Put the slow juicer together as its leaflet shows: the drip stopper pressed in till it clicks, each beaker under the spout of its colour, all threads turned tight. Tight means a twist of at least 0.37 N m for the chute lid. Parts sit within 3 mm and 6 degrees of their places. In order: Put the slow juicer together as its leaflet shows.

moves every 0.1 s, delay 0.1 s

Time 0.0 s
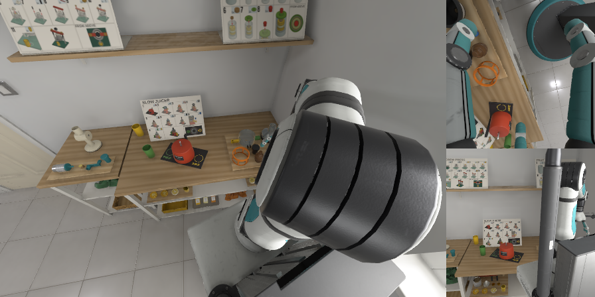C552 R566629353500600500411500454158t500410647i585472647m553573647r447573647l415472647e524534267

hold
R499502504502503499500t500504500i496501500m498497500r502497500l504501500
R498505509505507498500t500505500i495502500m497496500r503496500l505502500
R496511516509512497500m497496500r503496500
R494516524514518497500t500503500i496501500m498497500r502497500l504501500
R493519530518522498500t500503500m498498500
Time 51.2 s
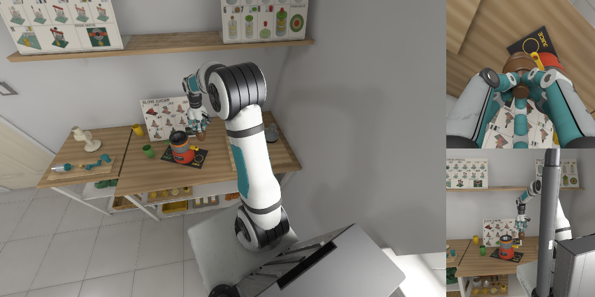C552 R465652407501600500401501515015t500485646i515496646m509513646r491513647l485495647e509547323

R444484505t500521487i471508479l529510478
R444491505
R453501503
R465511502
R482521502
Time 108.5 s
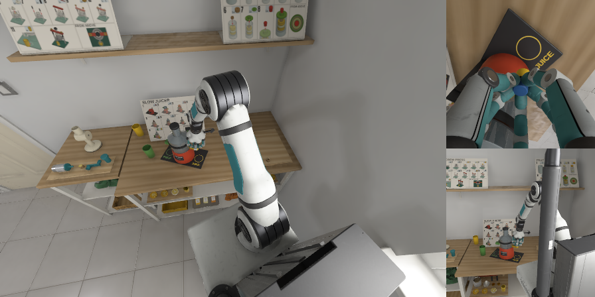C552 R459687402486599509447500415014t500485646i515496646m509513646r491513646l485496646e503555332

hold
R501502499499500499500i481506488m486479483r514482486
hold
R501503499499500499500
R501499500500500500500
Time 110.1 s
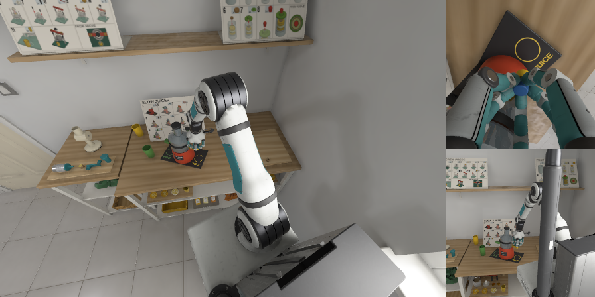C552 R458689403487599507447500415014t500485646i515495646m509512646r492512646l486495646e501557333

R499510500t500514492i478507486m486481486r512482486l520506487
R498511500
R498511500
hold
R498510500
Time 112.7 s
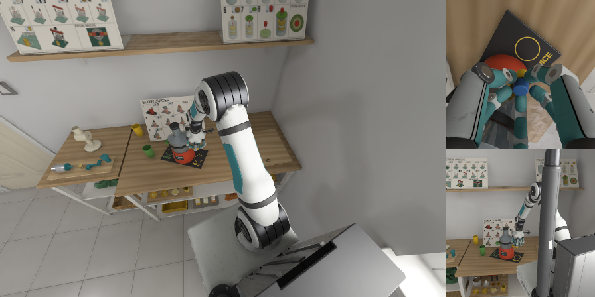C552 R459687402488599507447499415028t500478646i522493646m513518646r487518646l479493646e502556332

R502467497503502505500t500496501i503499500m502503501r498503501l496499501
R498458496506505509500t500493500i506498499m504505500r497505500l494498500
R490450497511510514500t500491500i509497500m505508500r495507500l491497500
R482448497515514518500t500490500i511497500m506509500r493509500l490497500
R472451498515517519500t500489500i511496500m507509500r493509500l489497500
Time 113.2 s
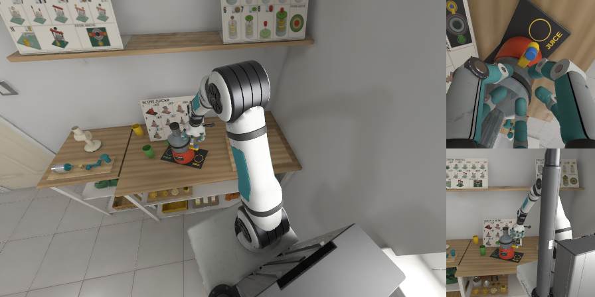C552 R456666401473594522438500422046t500469647i529490646m518525646r482525646l471490646e509545319

R464457498513518518500t500489500i511496500m507509500r493510500l489497500
R461468498508517516500t500489500i511496500m507509500r493510500l488496500
R462477498503515514500t500489500i511497500m507510500r493510500l488496500
R462483499500514513500t500491500i509497500m506508500r494508500l490497500
R461487499498513513500i506498500l494498500
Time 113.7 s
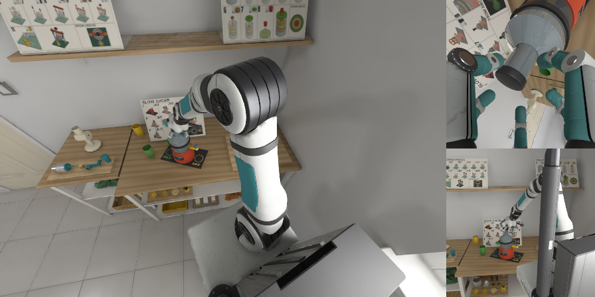C552 R435647402459578547417490445081t500451647i546485646m528539647r472539646l454485647e512539306

R459491499495513513500m502503500
R453494499492514514500
R446498498489515515500
R447504498489515514500
R453508499490514511500
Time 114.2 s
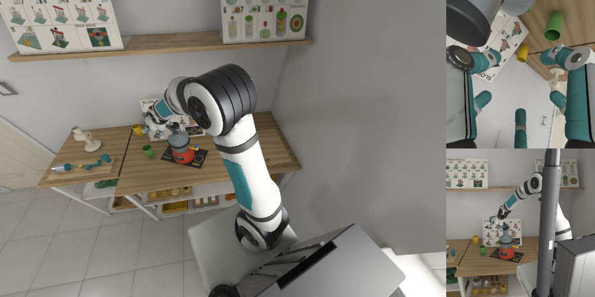C552 R409644401453574549412462472089t500447647i550484646m531543647r469543646l450484646e501543309

R458510498491512508500
R464515498493512505500
R468519499495512502500
R469523499497512500500
R469535499498513496500
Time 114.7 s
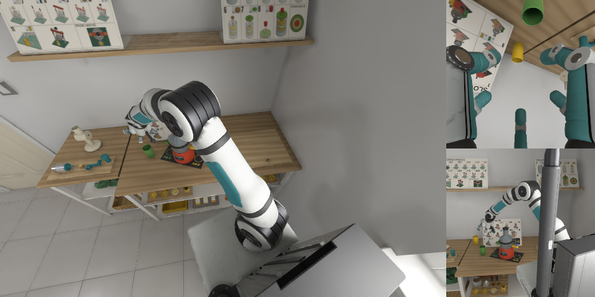C552 R387653401458576550412452499089t500447647i550484646m531543647r469543646l450484646e486554315

R471546499498514492500
R477551500499513489500
R485552500499510487500
R492551499498508486500
R497547500497506486500
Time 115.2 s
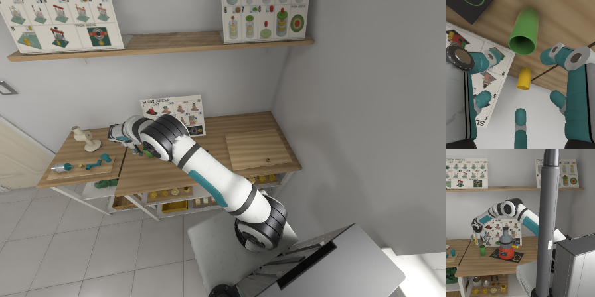C552 R375680401486583553407471521089t500447647i550484646m531543647r469543646l450484646e465579320

R499536499497503490500
R501522499498502494500
R502508499
R502502500
hold
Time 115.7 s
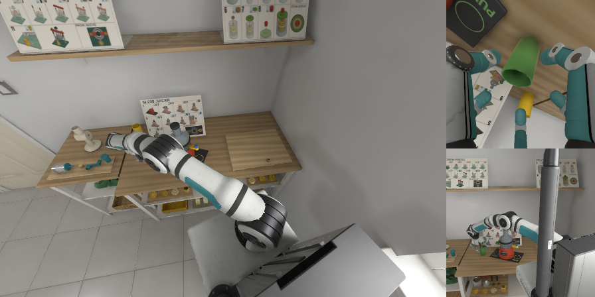C552 R375694400500586551405485527089t500447647i550484646m531543647r469543646l450484646e457600322

hold
R501507504499500500500t500502500i499501500m499499500r501499500l502500500
R501515510t500505500i495502500m497496500r503496500l505501500
R501522513t500505500
R501523513500499501500t500501500i499500500m499499500r500499500l501501500
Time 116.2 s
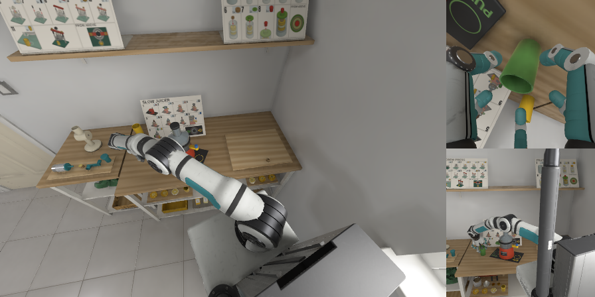C552 R374699404501587550405485527084t500451647i548485646m530541647r471541646l453484647e456605324

R502520512t500505499i494502499m496495499r504495499l506502499
R502515510t500501500i499500500m499499500r501499500l501501500
R502508505t500503500i496501500m498497500r502497500l504501500
Rt500499500i501500500m501501500r499501500l499500500
R501498499t500499500i501500500l499500500
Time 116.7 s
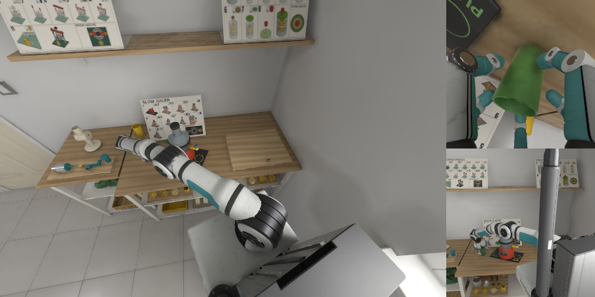C552 R375708409500587550405485526076t500454647i543486646m527537646r473537646l457486646e456618326

Rt500502500i499500500m499499500r501499500l501500500
Rt500506500i495501500m497495500r503496500l505502500
Rt500509500i492503500m495493500r505493500l509503500
Rt500510500i490503500m494491500r506491500l510503500
Rt500511500i489504500m493491500r507491500l511503500
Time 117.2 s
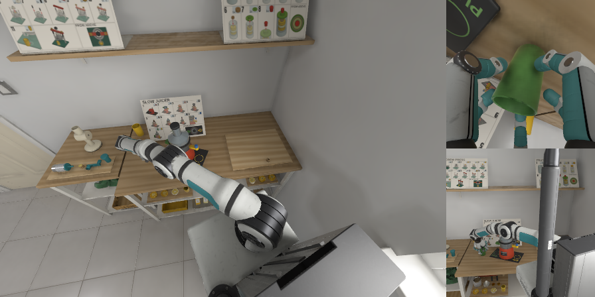C552 R374708409500587550405485526064t500461646i539488646m524533646r476533646l462488646e456618326

Rt500511500i499500500m493491500r507491500l504501500
Rt500499500i502499500m493491500r499501500l498499500
Rt500504498i492502497m497496498r504494497l507502497
Rt500509496i486504496m495492495r508489495l514505495
Rt500514495i482506494m493489493r511486493l519507493
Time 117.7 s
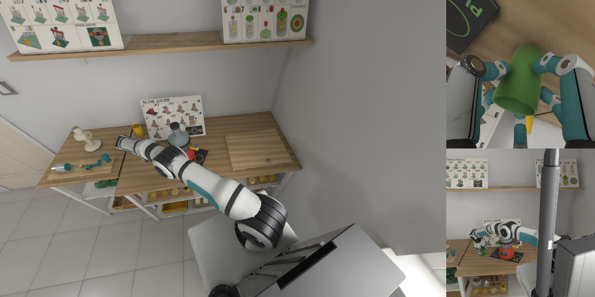C552 R374708409499587550405484526054t500465647i536488646m519527647r478530647l465488647e456618326

Ri484505494l517506494
Rt500512495m492488494r509486494
Rm491488494
Rl515505494
hold
R502498499
R502491499
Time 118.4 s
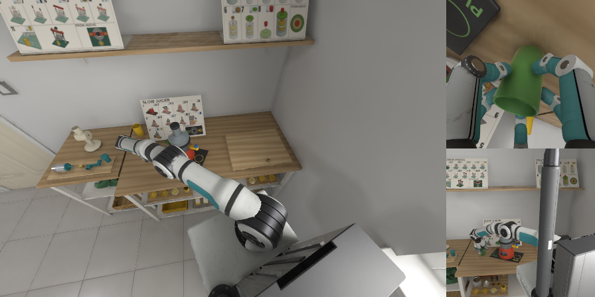C552 R374708408500587550405485526052t500467646i535489646m520527646r479529646l466489646e456618326

R503482499500502500500
R509474495500507500500
R517472490499512500500
R525476485499518500500
R532483482498523500500
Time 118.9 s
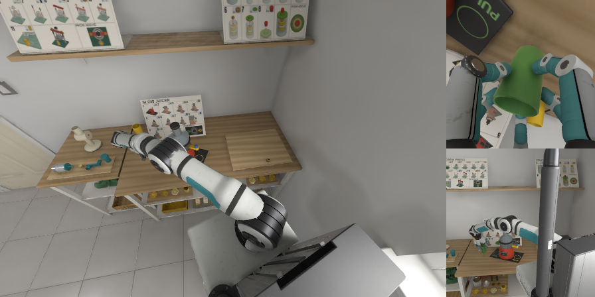C552 R379697406506587549409485539052t500467646i535489646m520527646r479529646l466489646e457607325

R534487482498525500500
R533490485498524500500i484503495r508486495l515506495
R528505493499518500500
R523519503499512500500
R515522507499506500500
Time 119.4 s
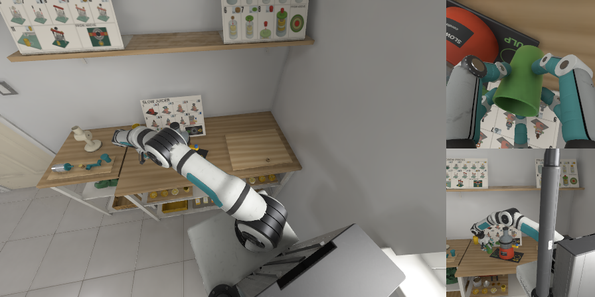C552 R396696399523588541431485571052t500467646i535489646m520527646r479529646l466489646e459595324

R508517507
R504508503
hold
hold
hold
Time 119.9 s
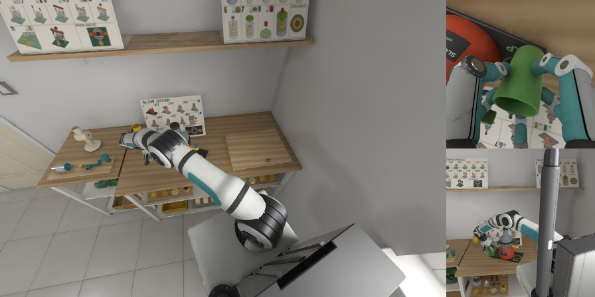C552 R399702401524589539433486573052t500467646i535489647m520527646r479529646l466489646e460600327

R502503501500500501500
R503508503
R503509502499500501500
R502506500
hold
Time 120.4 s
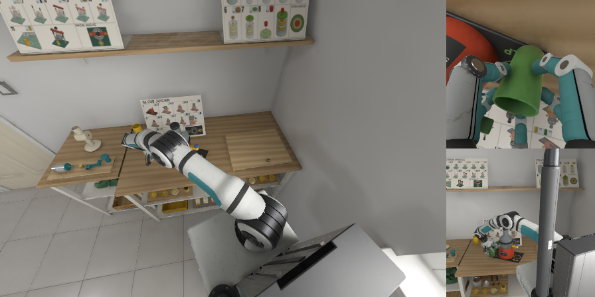C552 R399706402523589539434486573052t500467646i535489647m520527646r479529646l466489646e460601327

hold
Rt500509497i487503496m493491496r506489496l511504496
R501499500t500503499i496501499m498497499r502496499l504501499
Rt500499500i501500500m501500500r500501500l499500500
hold
Rm500501500r500501500
Rt500499500i501500500m500501500l499500500
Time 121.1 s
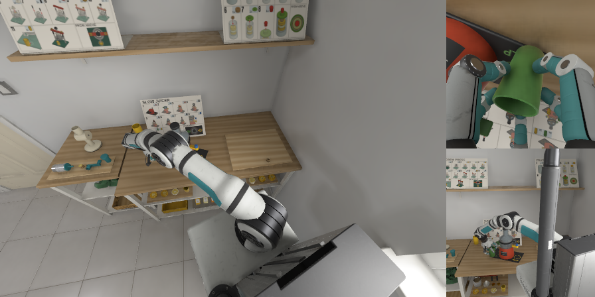C552 R399706402523589539433486573056t500465647i537488647m521528647r478531647l464488647e459602328

Rt500497500i503499500m502502500r498502500l497499500
Rt500492500i507497500m505506500r496505500l493498500
Rt500490500i509497500m506508500r494507500l491497500
R502496499t500492500m505507500
R501489499i503499500r498503500l497499500
R500481498t500503500i497501500m498498500r502498500l503501500
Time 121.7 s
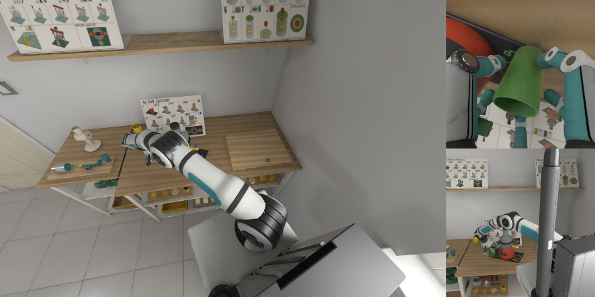C552 R399706402523589539433486573074t500455647i545485647m526536647r473537647l456486647e460601328

R498476494t500508500i493502500m495494500r504494500l507502500
R495476488t500511500i490503500m494491500r506491500l510503500
R490485480t500511500i489503500m493491500r507491500l511503500
R486496473t500511500i489504500m493491500r507491500l511504500
R485502472501500500500t500511500i489504500m493491500r507491500l511504500
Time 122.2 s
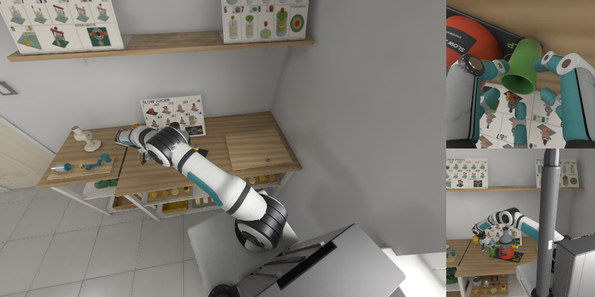C552 R396696397523589539433486573056t500465647i536488647m521529647r478530647l465488647e459595324

R487506476502500499500t500511500i489504500m493490500r507490500l511504500
R493513486503500498500t500506500i489503500m497495500r503495500l506502500
R499520496504500497500t500505499i494502499m497495499r503495499l506502499
R502524502505500497500
R502523503505500497500t500506498i494502497m495493497r505493497l508502497
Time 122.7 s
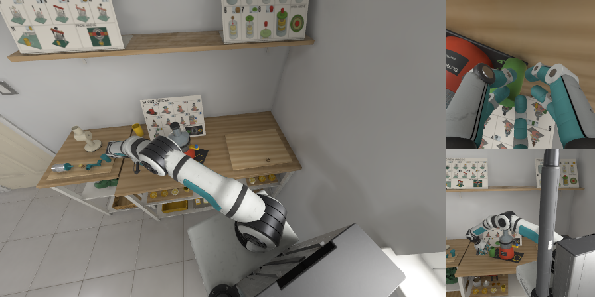C552 R391702388526587543433485572029t500479647i521493647m513518647r486519647l478493647e455600319

R502519502504500497500t500501500i498500500m499499500r502498500l502501500
R503516502t500503499i495502498m497497498r503496498l504501498
R503513502501500499500t500498501i501500501m501502501r499501501l498500501
R504511503501500500500t500498501
R505509505
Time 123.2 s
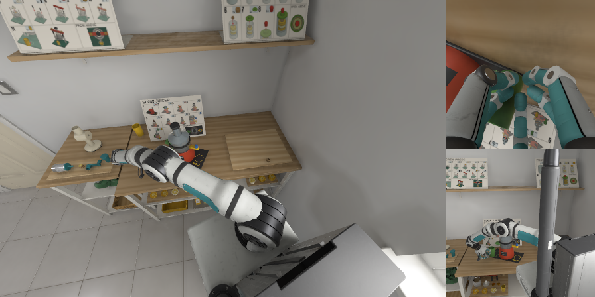C552 R391713390530583547432483572019t500483646i517495645m510514645r489514645l483495645e453611319

R506505507m501501501
R507502509
R508500510
R508499510
R507499510
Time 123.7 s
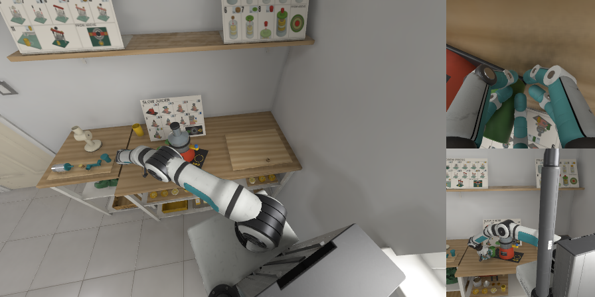C552 R394716394530583548432483572023t500480647i518494646m512516647r488516646l481494646e454613321

R508499509
R508499509
R508499510
R508499510500500501500
R508499509
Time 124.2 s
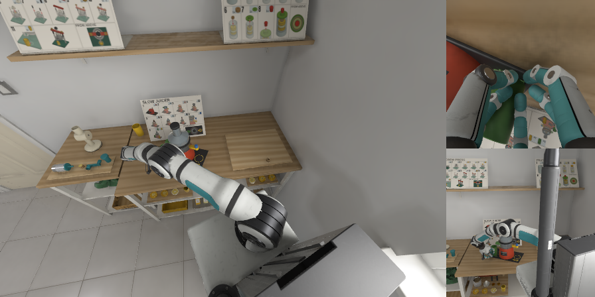C552 R398716399530583548432483572023t500480647i518494646m512516647r488516646l481494646e455613324

R508499509
R508499510
R507499509
R504499505
R502499501
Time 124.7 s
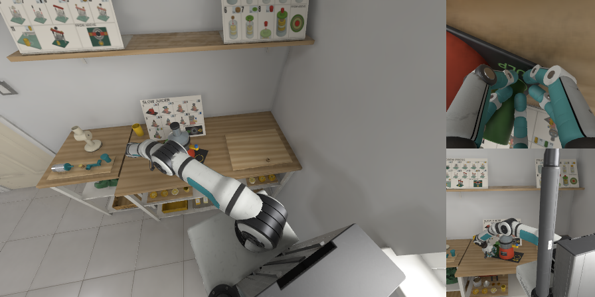C552 R401717405529583548432482572023t500480647i518494646m512516647r488516646l481494646e457613327

hold
hold
R497495492
R492490484
R489481480
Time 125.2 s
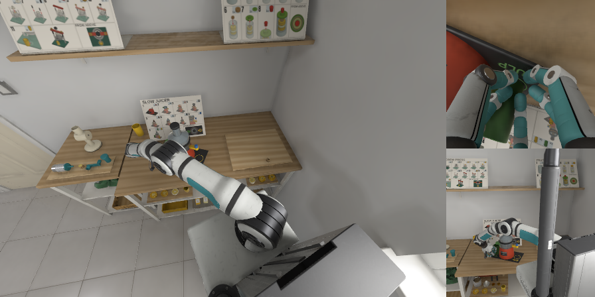C552 R400716403529583548432482572023t500480647i518494646m512516647r488516646l481494646e457612327

R489472479501500501500
R491463481503499503500
R494458485505497507500
R498464492507496512500
R501474496508494517500
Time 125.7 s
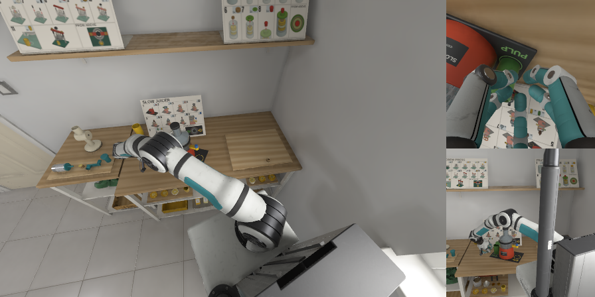C552 R394698394521582554432472568023t500480647i518494646m512516647r488516646l481494646e457595320

R503475499507493522500
R504470499505492525500
R504465499500491526500
R504463500496491526500
R504464501493491524500
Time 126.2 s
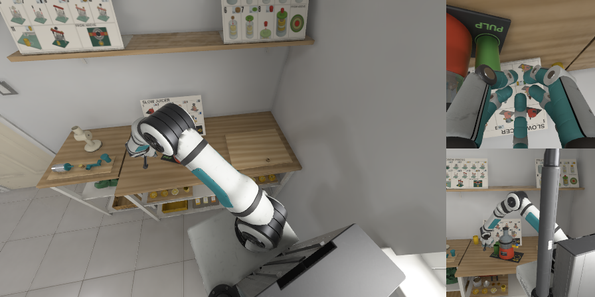C552 R394682394477577559443440556023t500480647i519494646m512516647r488516646l481494646e471568316

R503468500491492520500
R503475500491494515500
R503484500493495510500
R502492501
hold
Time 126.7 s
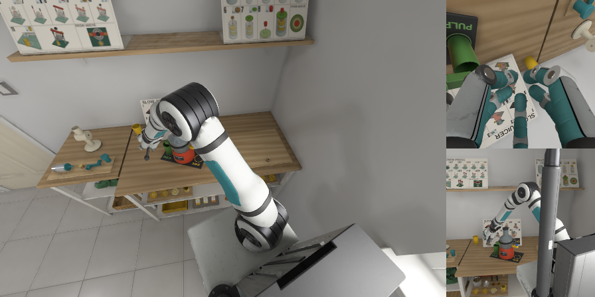C552 R394669393449574544455433559023t500480647i519494646m512516647r488516646l481494646e485555317

R500499500500500501500
R501499499
hold
hold
B503505500
B508514500
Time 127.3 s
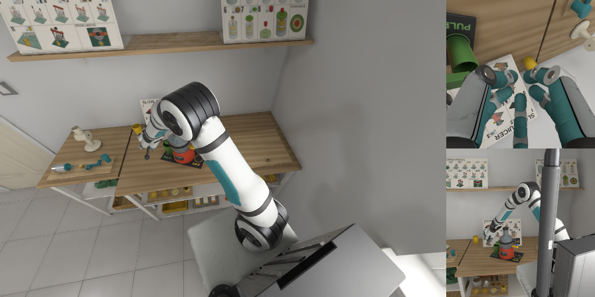C552 R394669393448573544455433559023t500480647i519494646m512516647r488516646l481494646e485555317

B515525500
B520534500
B525541500
B528547500
B531552500
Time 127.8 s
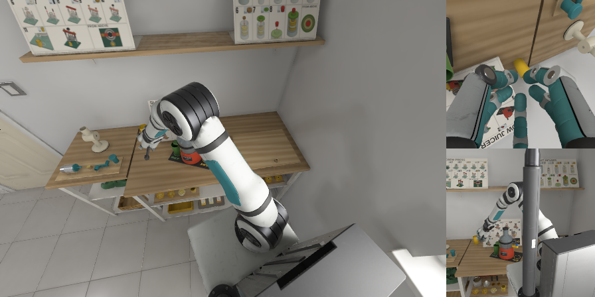C552 R393669394448573544455433559023t500480647i519494646m512516647r488516646l481494646e484555317

B532555500
B533555500
B533554500
B531551500
B527547500
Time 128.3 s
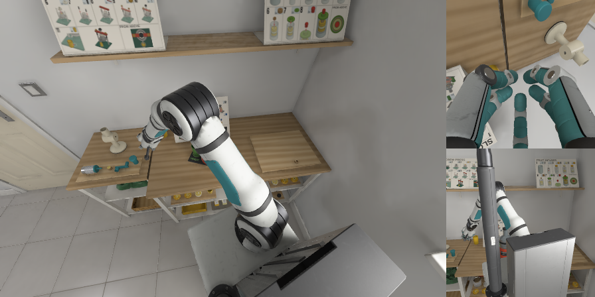C552 R394669393448573544455433559023t500480647i519494646m512516647r488516646l481494646e485555317

B523540500
B519532500
B514523500
B508513500
hold
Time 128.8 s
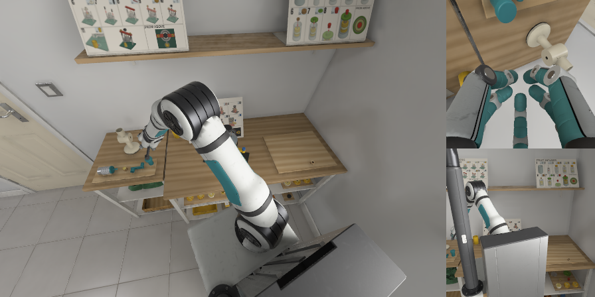C552 R395669394448574544455433559023t500480647i519494646m512516647r488516646l481494646e487555317

hold
hold
hold
hold
hold
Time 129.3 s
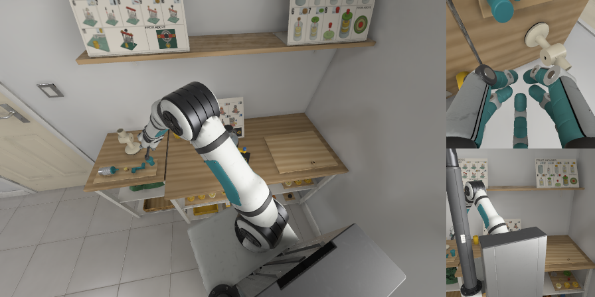C552 R394669394448573544455433559023t500480647i519494646m512516647r488516646l481494646e485555317

hold
hold
hold
R504502506500504500500t500499500i501499500m501501500r500501500l499499500
R507506515501509500500t500495500i505498500m503504500r498504500l496498500
R511512526501515499500t500492500i508497500m505506500r495507500l493497500
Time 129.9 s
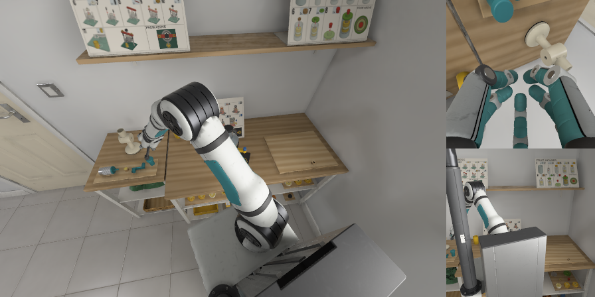C552 R394670395449574545457433560024t500480647i519494646m512516647r488516646l481494646e485556318

R514516535502520499500t500490500i510497500m506508500r494508500l490497500
R517519542501524499500t500489500i511497500m506509500r493509500l489497500
R518521545500524498500t500489500i511497500m507510500r493509500l489496500
R519520545497520496500t500489500i511496501m507510500r493510501l489496501
R518519544495515495500t500489500i511496501m507510500r493510501l489496501
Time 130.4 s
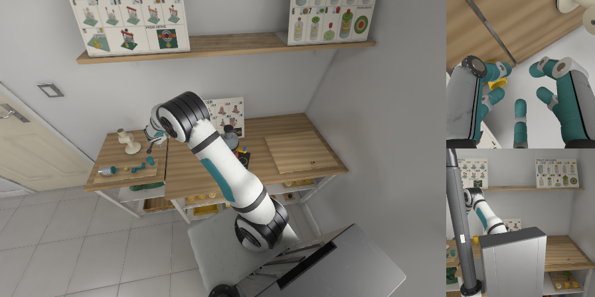C552 R402679415471574561479433572052t500465647i532490646m520527647r480527646l468490646e478567325

R519518545493512495500t500492500i509497500m505507500r494508500l491497500
R519519546492511495500
R517517542493509496500
R515514535494507497500m501501500
R511509525495505499500
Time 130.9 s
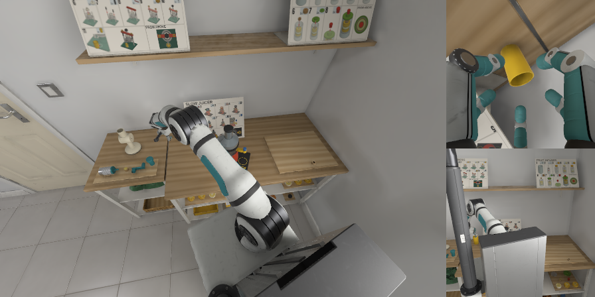C552 R411691439493584554492445583076t500454647i544486646m527537647r473537647l456486646e476587339

R508506516497503500500
R505502508499502500500
hold
hold
hold
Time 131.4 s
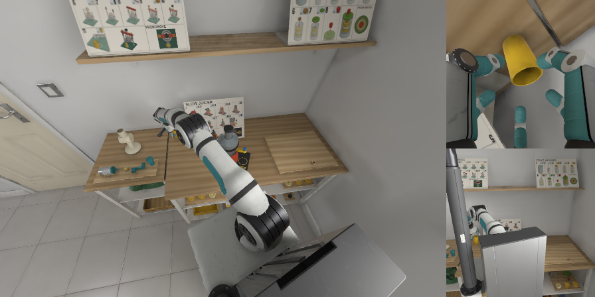C552 R415694447497587550496450587077t500454647i544486646m527537647r472538647l456486646e476597345

hold
R499506503t500499500i501500500
R498513507
R498518509
R499519510500499500500
R500518510
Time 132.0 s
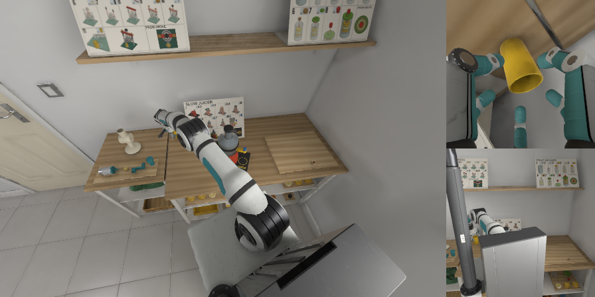C552 R414699450497587550496450586077t500453647i545486646m527537647r472538646l456486646e476605346

R500515509
R501511507
R501508505
R501504502
R502501500
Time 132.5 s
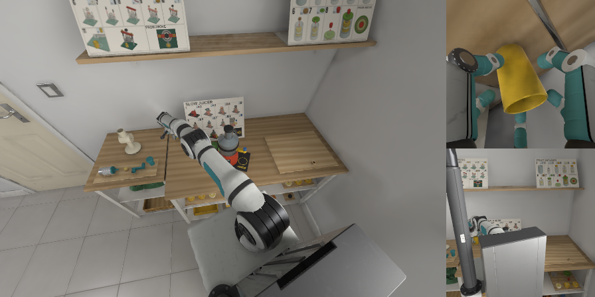C552 R413708455497587550495450587077t500453647i545486646m527537647r472538646l456486646e476620348

hold
Rt500502500i499500500m499499500r501499500l501501500
Rt500506500i495501500m497496500r503496500l505502500
Rt500509500i492502500m495493500r505493500l508503500
Rt500510500i490503500m494491500r506491500l510503500
Rt500510500i489504500m493491500r507491500l511503500
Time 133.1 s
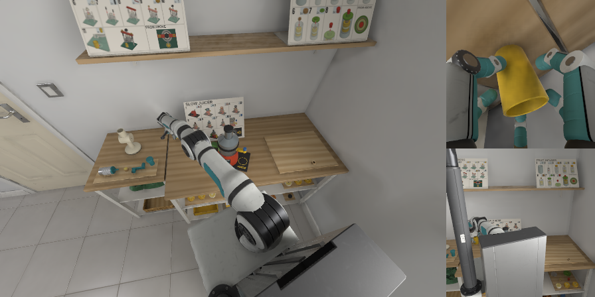C552 R413708455497587550495450586068t500459647i541487646m525534647r475534647l460487646e476621348

Rt500502500i489504500m499499500r503496500l511503500
Rt500500499i489504500m500501499r500501499
Rt500506497i498501498m495493497r504494497l503501498
Rt500511496i493502495m490487495r508488495l508503495
Rt500513496i486504493m488483494r512484494l515505493
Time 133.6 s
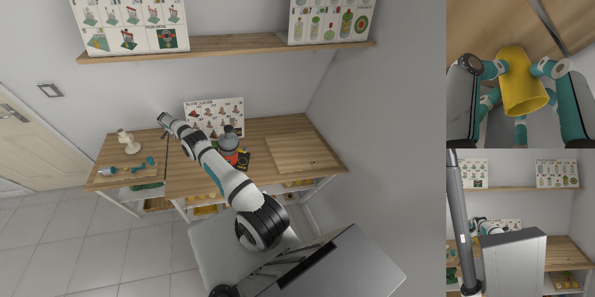C552 R413708455497587550495450587060t500463647i532490648m523532647r477532647l468490648e476621348

Rt500513496m489485494l516505494
Rl515505494
hold
hold
R501489499
R501479497
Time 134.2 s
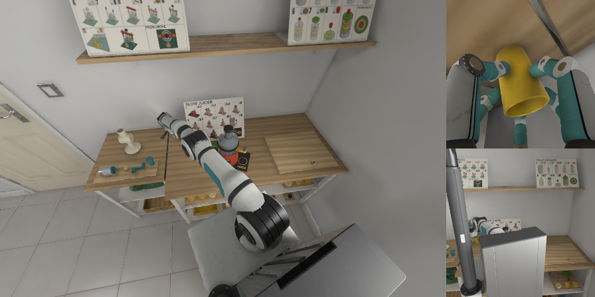C552 R413708455497587550495450587056t500465646i531490646m522529647r478530647l469490646e476621348

R500468491
R500464483500500501500
R502463476500499502500
R507467470499497501500
R515468468499495501500
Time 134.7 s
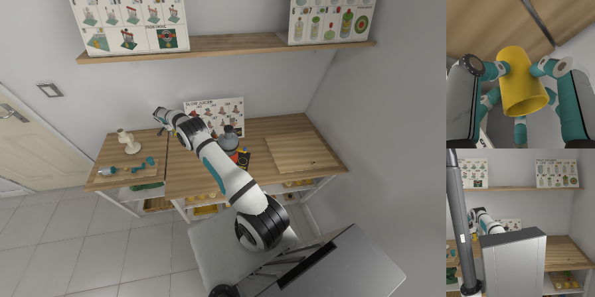C552 R413693448495586550495450586056t500465646i531490646m522529647r479529647l469489646e476598345

R523469469499493502500
R532469469499490503500
R538469468498489502500
R542469467498488502500
R543470469498487502500
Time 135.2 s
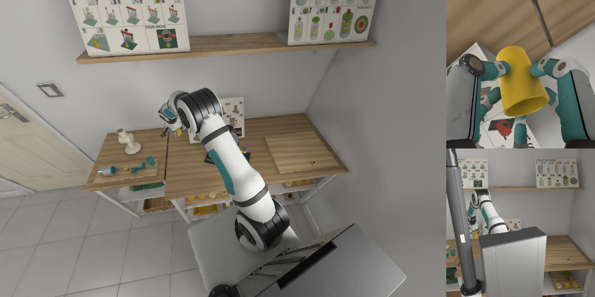C552 R426676431484587548484450585056t500465646i531490646m522529647r479529647l469489646e488566334

R543473472498487501500i487504495m488486493r510486494l514504494
R542475474498488501500
R542477476498488501500
R543477476498488501500
R545477476498487501500
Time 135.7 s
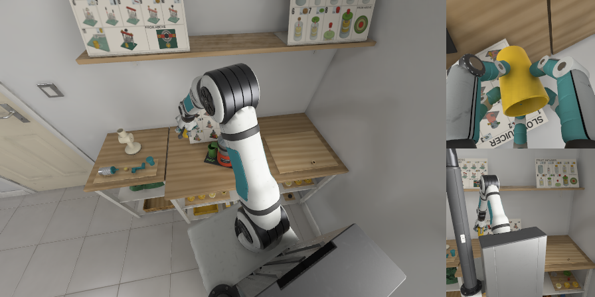C552 R448662415472587540466451580056t500464647i531490646m522529646r478529646l469489646e507546320

R547475476498486500500
R549475475498486500500
R551476475499486500500
R552477475499485500500
R552479476499485500500
